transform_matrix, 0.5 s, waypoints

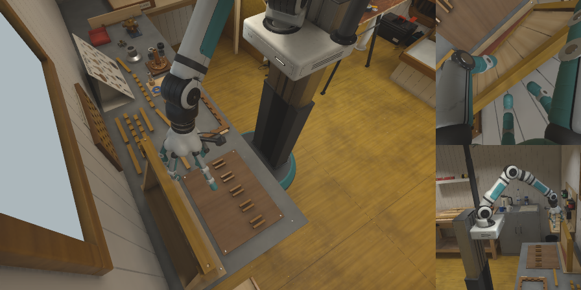R 631 294 399, 21 17 -96, 98 -4 20, 65, tips 0 -41 147, 111 -36 131, 24 32 147, -24 32 146, -112 -37 130. Base. Camera 689 614 993, -25 -48 -84, -86 51 -3
matrix: 0.003 0.978 0.206 0.631 0.984 -0.039 0.171 0.294 0.175 0.203 -0.963 0.399; gripper: 0.065; thumb: 0.000 -0.041 0.147; index: 0.111 -0.036 0.131; middle: 0.024 0.032 0.147; ring: -0.024 0.032 0.146; little: -0.112 -0.037 0.130
base: 0.000 0.000 0.000

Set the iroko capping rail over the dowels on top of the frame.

matrix: 0.002 0.929 0.370 0.558 0.972 -0.089 0.220 0.270 0.237 0.359 -0.903 0.401; thumb: 0.000 -0.042 0.147; index: 0.113 -0.036 0.129; middle: 0.024 0.033 0.146; ring: -0.024 0.032 0.147; little: -0.113 -0.037 0.129
base: 0.000 0.000 -0.001
